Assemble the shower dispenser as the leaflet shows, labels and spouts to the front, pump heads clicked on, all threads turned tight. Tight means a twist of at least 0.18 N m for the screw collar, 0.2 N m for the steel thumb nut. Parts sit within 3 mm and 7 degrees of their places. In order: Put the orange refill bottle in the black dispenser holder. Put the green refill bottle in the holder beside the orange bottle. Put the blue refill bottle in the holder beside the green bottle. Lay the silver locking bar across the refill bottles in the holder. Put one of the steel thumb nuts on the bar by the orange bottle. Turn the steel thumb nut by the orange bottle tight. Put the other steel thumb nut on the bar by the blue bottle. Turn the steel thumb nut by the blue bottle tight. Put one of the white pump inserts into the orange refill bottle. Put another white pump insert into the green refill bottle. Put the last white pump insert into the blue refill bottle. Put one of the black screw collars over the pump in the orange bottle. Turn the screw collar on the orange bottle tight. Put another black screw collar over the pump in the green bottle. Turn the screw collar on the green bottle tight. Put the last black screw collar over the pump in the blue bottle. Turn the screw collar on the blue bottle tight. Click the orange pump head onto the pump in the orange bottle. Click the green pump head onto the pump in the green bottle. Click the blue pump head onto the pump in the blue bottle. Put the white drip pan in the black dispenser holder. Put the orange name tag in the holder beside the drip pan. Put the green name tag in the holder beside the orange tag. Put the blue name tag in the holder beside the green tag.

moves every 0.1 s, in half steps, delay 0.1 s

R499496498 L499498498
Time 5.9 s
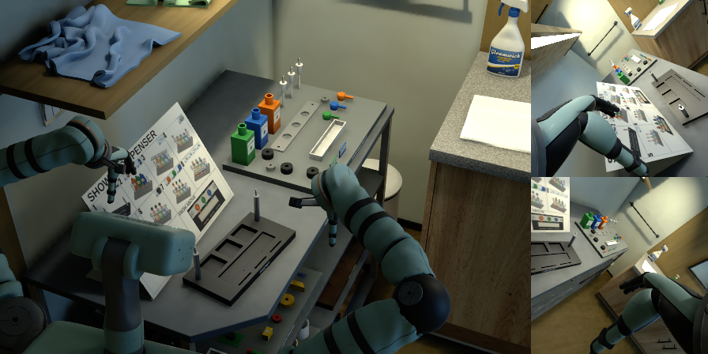C538 R530762546500600500530500595080t513490603i518589604m503590605e554722455 L418749568500600500470500405080t513510603i518411604m503410605e342734538

B500498502
B501493507
B503486515
R505500496 L505496496 B504479522
B505472529
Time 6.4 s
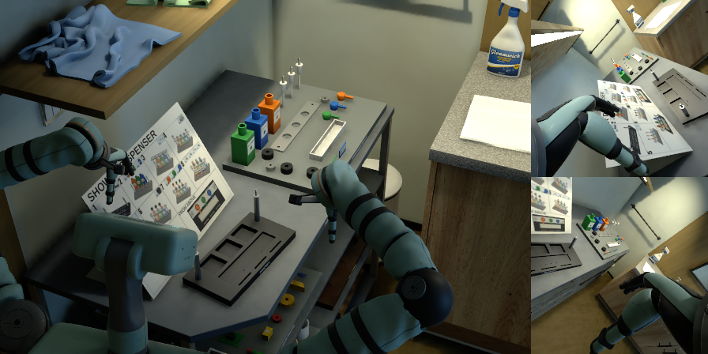C538 R530761550500600500526500597080t513490603i518589604m503590605e559722460 L417750566500600500474500403080t513510603i518411604m503410605e344734534

B506466536
B507459542
B509454548
B511449554
B512444559
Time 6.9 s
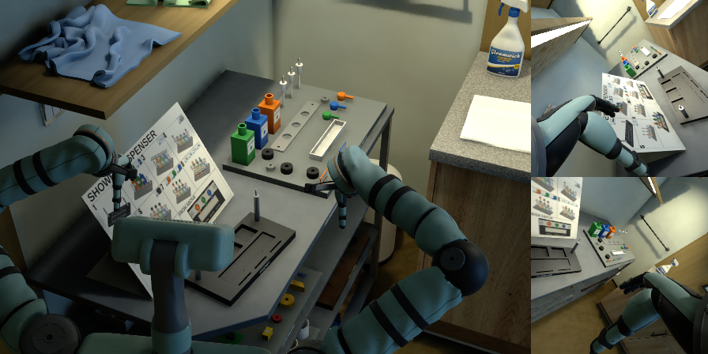C538 R535761563500600500509500600080t513490603i518589604m503590605e577722480 L420749561500600500491500400080t513510603i518411604m503410605e353734516

B512441562
B513437566
B514434569
B515433571
B516431572
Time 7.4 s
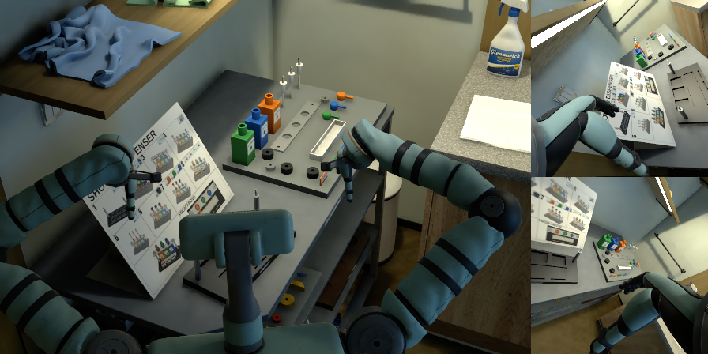C538 R536761585500600500483500599080t513490603i518589604m503590605e598722516 L426749553500600500517500401080t513510603i518411604m503410605e372734494

B516430573
B515431573
B515432572
B515433571
B514436568
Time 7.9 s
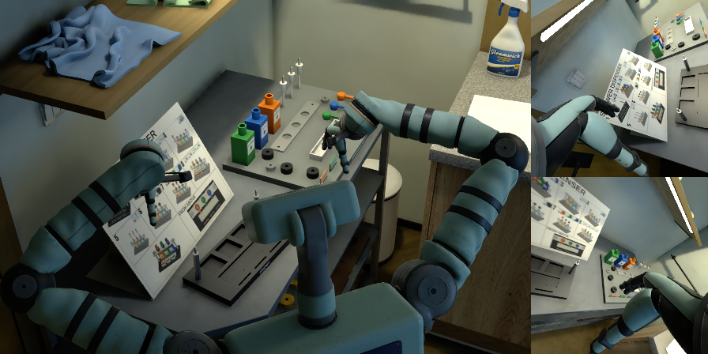C538 R531761609500600500457500590080t513490603i518589604m503590605e610722559 L435749548500600500543500410080t513510603i518411604m503410605e399734475

B513439564
B512442561
B511446557
B510451551
B509457545
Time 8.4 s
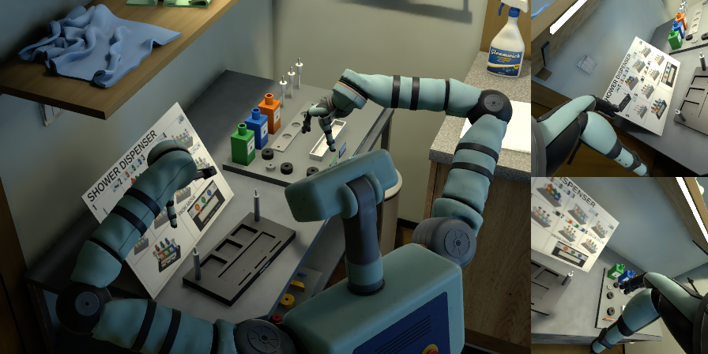C538 R523762626500600500439500579080t513490603i518589604m503590605e611722590 L441749546500600500561500421080t513510603i518411604m503410605e419734467

B507462540
B506468533
B505475526
B503482519
B502489512
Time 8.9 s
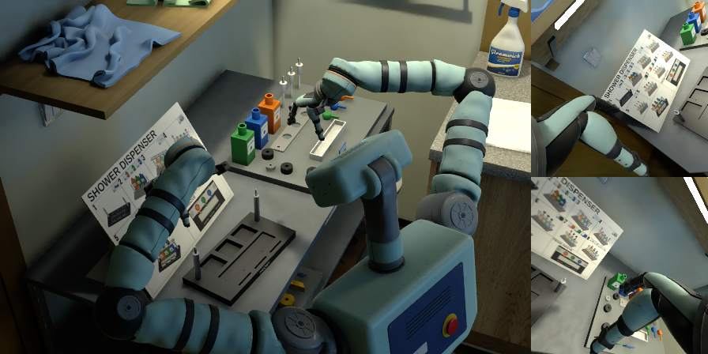C538 R516762635500600500429500570080t513490603i518589604m503590605e608722615 L446749545500600500571500430080t513510603i518411604m503410605e437734464

B501495506
B505492509
B514482519
B524471531
B530463540
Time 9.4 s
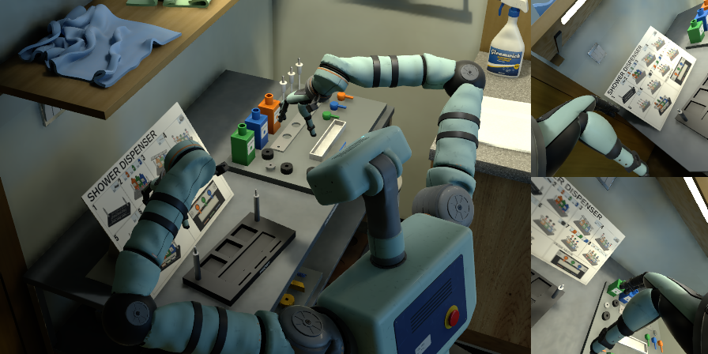C538 R508760640500600501424500565080t513490603i518589604m503590605e601722628 L444749545500600501576500435080t513510603i518411604m503410605e441734466

B532460543
B530463540
B525470532
B516481521
hold
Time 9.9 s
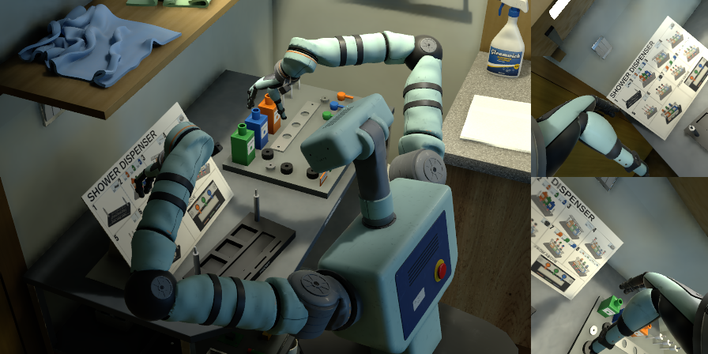C538 R491762657500600499416501555080t513490603i518589604m503590605e585722654 L440750555500600499584499445080t513510603i518411604m503410605e448734472

hold
hold
hold
hold
hold
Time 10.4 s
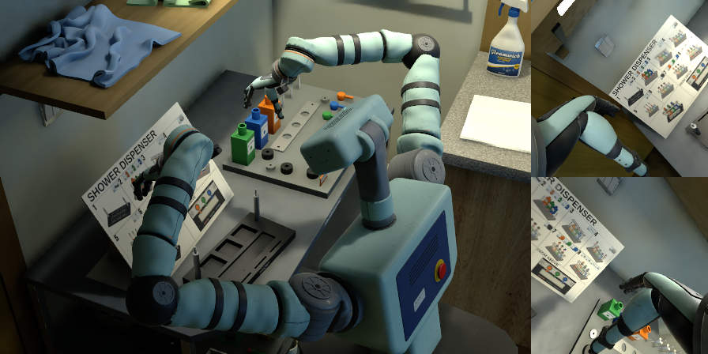C538 R491761656500600500416500555080t513490603i518589604m503590605e585722654 L440749553500600500584500445080t513510603i518411604m503410605e448734473

hold
hold
hold
R500504497e487528517 L502504499e502498499
R498518501e480570537 L498518501e507500495
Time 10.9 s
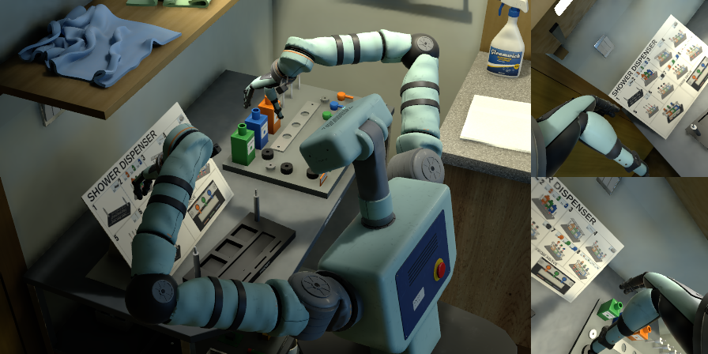C538 R491762655500600500416500555080t513490603i518589604m503590605e584725656 L440750553500600500584500445080t513510603i518411604m503410605e448734472

R500524503e477586541 L498522501e507506495
R501512502e480574531 L501510502e505504497
R504496499e486542518 L505496497e504498499
R507490495e493514507 Le502498499
hold
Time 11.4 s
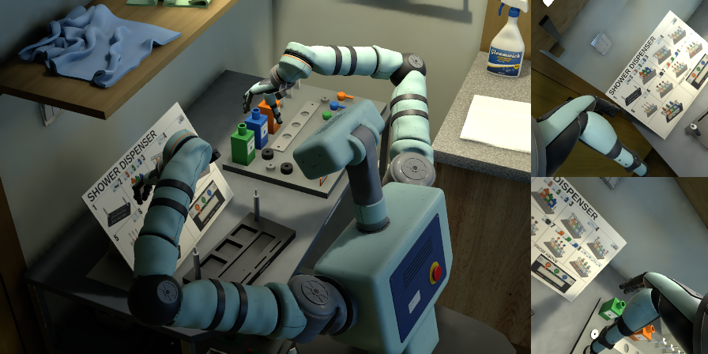C538 R491765656500600500416500555080t513490603i518589604m503590605e581740662 L440753554500600500584500445080t513510603i518411604m503410605e450734471

hold
hold
E491503
E467511
E436521
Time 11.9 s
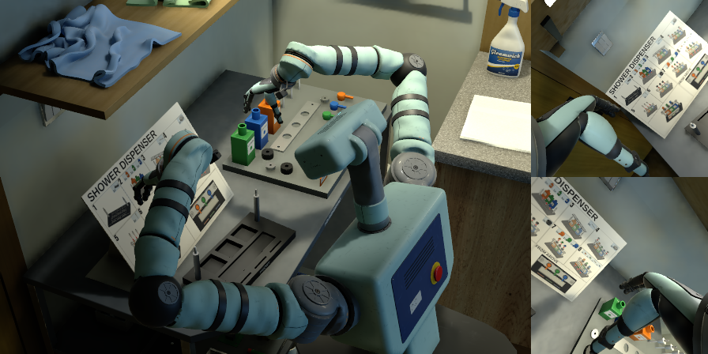C538 R491765656500600500416500555080t513490603i518589604m503590605e581740662 L440753554500600500584500445080t513510603i518411604m503410605e449734471

E411529
E405530
E421525
R501498498 E452516
hold
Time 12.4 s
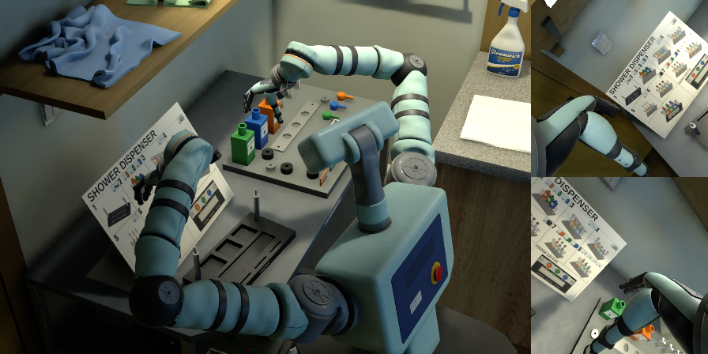C538 R491765656500600500416500555080t513490603i518589604m503590605e581740662 L440753554500600500584500445080t513510603i518411604m503410605e449734471

hold
hold
hold
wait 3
R500498496497500501500
R501500489489502504500
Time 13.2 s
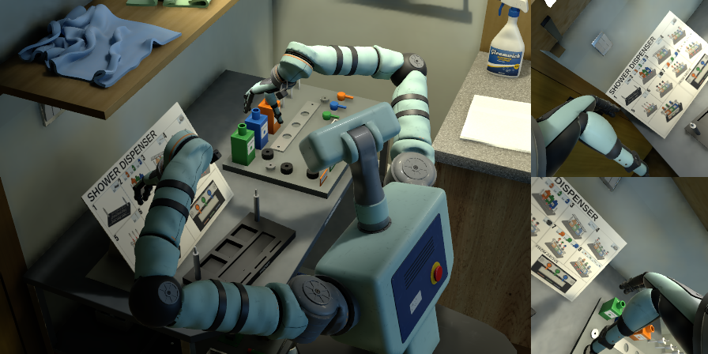C538 R491765656500600499416501555080t513490603i518589604m503590605e581740662 L440753554500600500584500445080t513510603i518411604m503410605e449734471

R501502480481504507500
R499504470471506510500
R499504462461510512500
R499498455453512515500
R498492448441516516500
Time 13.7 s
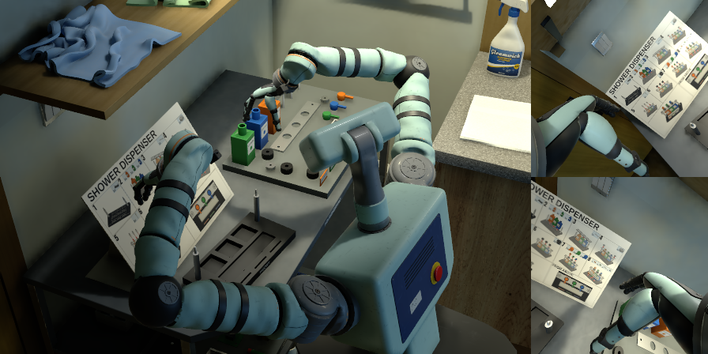C538 R490766646489594469420510559080t513490603i518589604m503590605e584743663 L440753554500600500584500445080t513510603i518411604m503410605e449734471

R499484442430520515500
R500472440421524515500
R501458443412530513500
R503444448400534509500
R502430459390538507500
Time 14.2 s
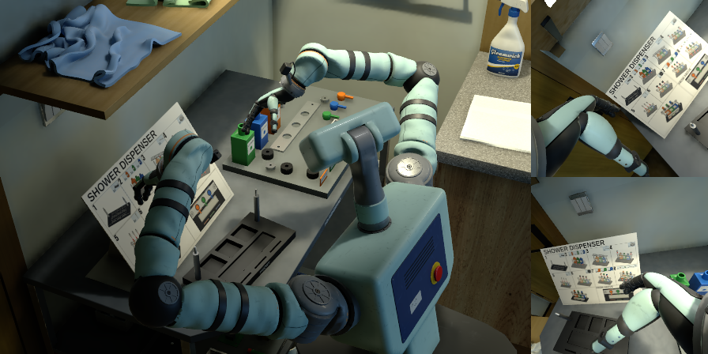C538 R489756629465545418433549556080t513490603i518589604m503590605e592747663 L440753554500600500584500445080t513510603i518411604m503410605e449734471

R503418475384540502500
R503412495376542495500
R504412515367542491500
R503418535362542487500
R504432555358542482500
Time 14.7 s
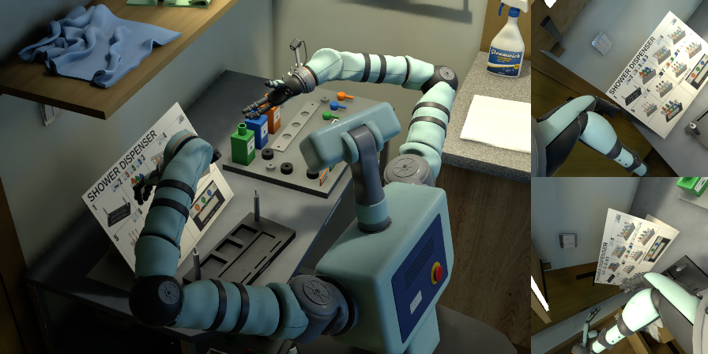C538 R489731631431454444450586491080t513490603i518589604m503590605e603747660 L440753554500600500584500445080t513510603i518411604m503410605e449734471

R506450570355542479500
R508472580355540479500
R510498580355540479500
R513524575357540478500
R518544564361542480500e517474475
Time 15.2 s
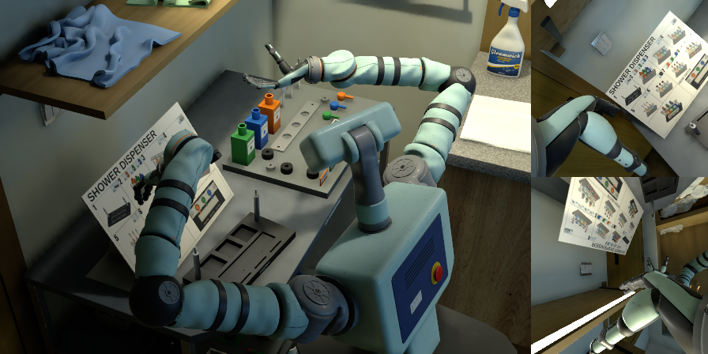C538 R490728656418466546445526421080t513490603i518589604m503590605e611745654 L440753554500600500584500445080t513510603i518411604m503410605e449734471

R524562552366542479500
R530576534372544480500
R535584519381548480500e504470478
R539590503390550480500e500470478
R540586491399552480500e495472482
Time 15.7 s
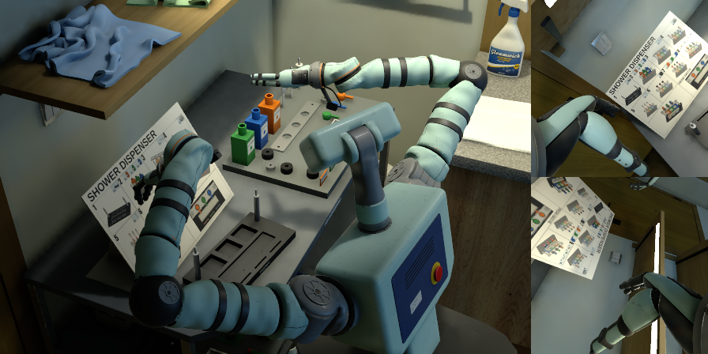C538 R499752666449556565414462465080t513490603i518589604m503590605e615736647 L440753554500600500584500445080t513510603i518411604m503410605e449734471

R542580478410550479500e494474486
R543572470421548480500e493478488
R545564466432548480500e490480489
R542554465443544479500e489482490
R536542466454538480500e487484494
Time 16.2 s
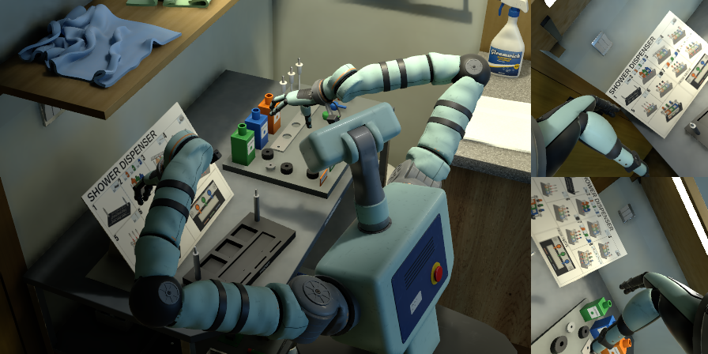C538 R511773657485596523408478532080t513490603i518589604m503590605e613729642 L440753554500600500584500445080t513510603i518411604m503410605e449734471

R533534469463532484500e489488495
R528526474471526486500e491490496
R520516481479518488500e492492498
R513508486487510494500e493496501
R508502493495504497500e496498503
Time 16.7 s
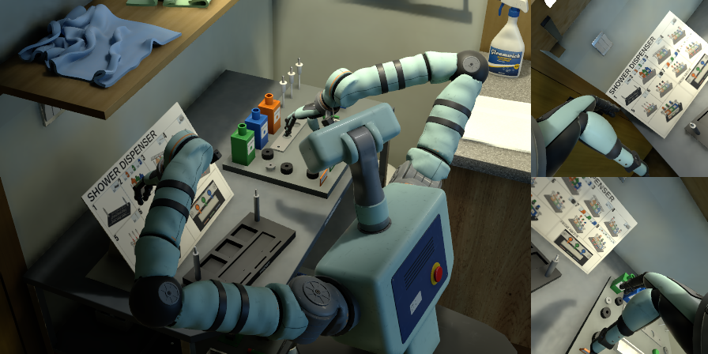C538 R517780651499600501416499554080t513490603i518589604m503590605e612727640 L440753554500600500584500445080t513510603i518411604m503410605e449734471

R504498497
hold
hold
hold
hold
R505494498
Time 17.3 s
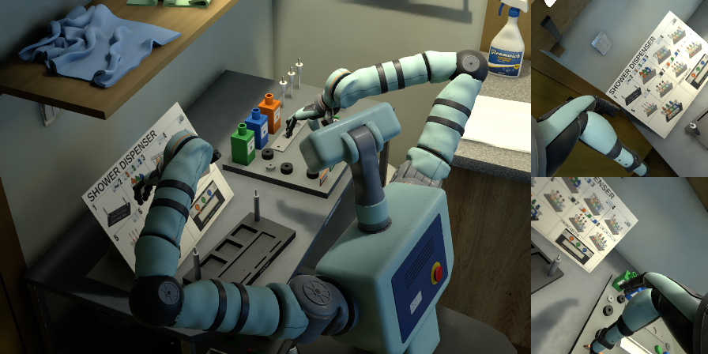C538 R518781650500600500416500555080t513490603i518589604m503590605e611726641 L440753554500600500584500445080t513510603i518411604m503410605e449734471

hold
hold
hold
R508498520500498500500t500503501i500497501m500497500 L503496479
R511502545500496500500t500509501i500491501m500491500 L507496457
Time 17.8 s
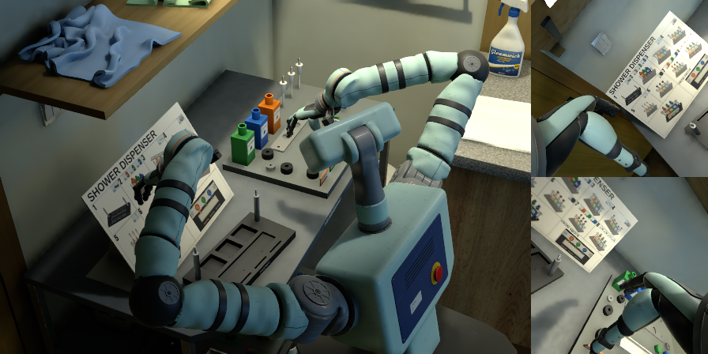C538 R518781652500600500416500554080t513490603i518589604m503589605e612727641 L440753552500600500584500445080t513510603i518411604m503410605e450734469

R510506571500494500500t500512501i500489501m500488500 L513496433
R502508592502494501500t500505501i500496500m500498500 L515496414
R491508600502494501500t500516501i500490501m500495500 L513496404
R481508604503494499500t500502500i500498500 L512498401
R474510605503496499500t500511500i500493500m500495500 L513498400
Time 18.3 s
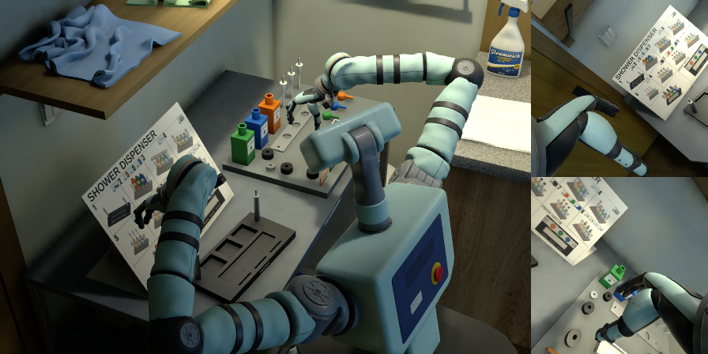C538 R516783677500600499413500549057t513506606i518574606m503578605e610741653 L444753529500600501584501445080t513510603i518411604m503410605e461740448

R472512604502496501500t500494499i500503499m500498500e446636579 L515496401
R470514603t500502500i500498500m500497500e432610558 L515496401
R465510601503498499500t500495499i500503500m500501500 L516496399
R461508599504496500500t500497499i500502500m500501500 L515496401
R458510597 L512498410e559540462
